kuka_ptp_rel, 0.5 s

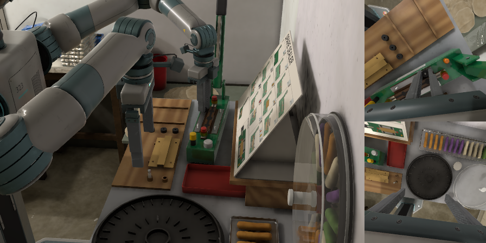R joints 118 47 -89 114 -64 101 -110, 496 -232 292, 0 0 -100, 0 -100 0, 128. L joints 110 47 -117 104 -80 76 24, 600 298 84, 0 0 -100, 46 89 0, 20. Torso joints 664. Base. Camera 688 -1047 870, -10 84 -53, 99 10 -3

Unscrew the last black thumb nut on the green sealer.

R: PTP_REL {A1 0.09, A2 -0.09, A3 0.04, A4 -0.20, A5 0.10, A6 0.12, A7 -0.07}
L: PTP_REL {A1 2.38, A2 -1.02, A3 -3.57, A4 -0.55, A5 1.93, A6 -1.98, A7 55.19}
L: GRIP(9.4)
SET_torso({t1 -1.4})
